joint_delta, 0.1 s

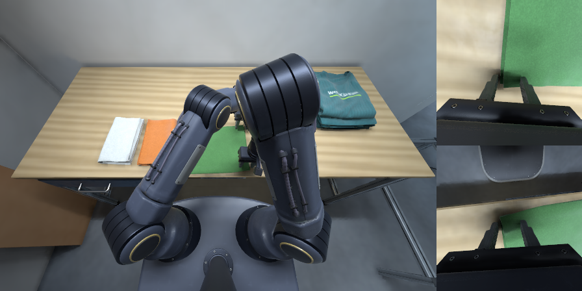R joints -56 50 -55 132 58 31 -43, 324 -124 827, 0 12 -99, 0 99 12, 43. L joints -41 77 -14 53 -8 67 43, 529 -118 826, -1 12 -99, -6 99 12, 43. Torso joints 499. Base. Head 0 60. Camera 39 -1 1495, 50 0 -87, 0 -100 0

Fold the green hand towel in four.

R506502506499504496496500 L502503500500500497500500 B500500500
